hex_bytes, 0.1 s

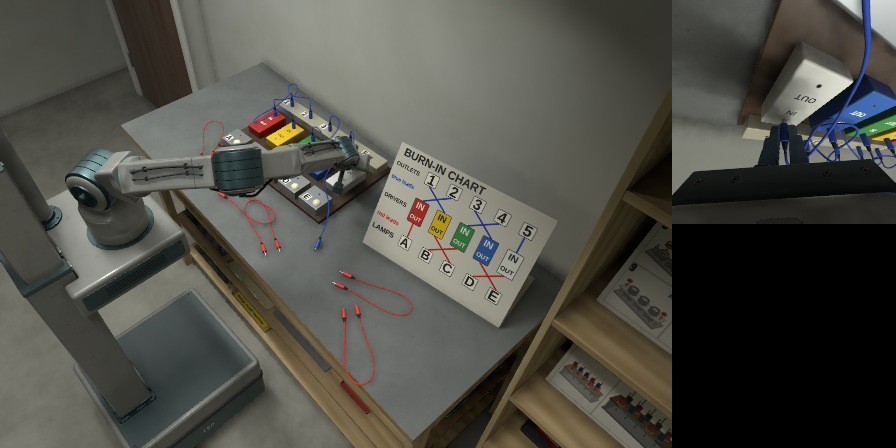R 46 1090 1182, 17 76 63, -96 0 26, 11. Base. Camera 1164, -1 75 66, 100 1 0

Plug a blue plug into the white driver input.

800800800800800800FFF800800800
